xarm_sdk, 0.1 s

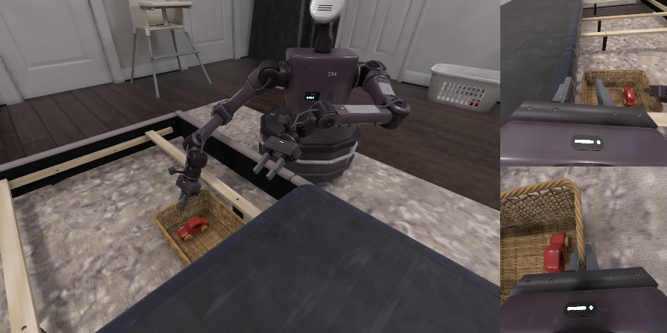R 485 -583 102, 45 -33 -83, -72 -68 -12, 8. L 610 -257 379, 67 -59 -45, -71 -69 -15, 45. Camera 1211 -286 829, -81 -2 -58, -2 100 1
right.set_servo_cartesian([485.2, -582.5, 102.3, -172.0, -32.6, -50.8])
right.set_gripper_position(62)
left.set_servo_cartesian([610.2, -256.7, 379.5, -161.1, -61.9, -62.7])
left.set_gripper_position(351)

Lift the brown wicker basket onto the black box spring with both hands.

right.set_servo_cartesian([483.0, -585.7, 102.2, -166.4, -32.1, -53.8])
right.set_gripper_position(0)
left.set_servo_cartesian([606.0, -281.6, 352.7, -159.7, -61.0, -65.4])
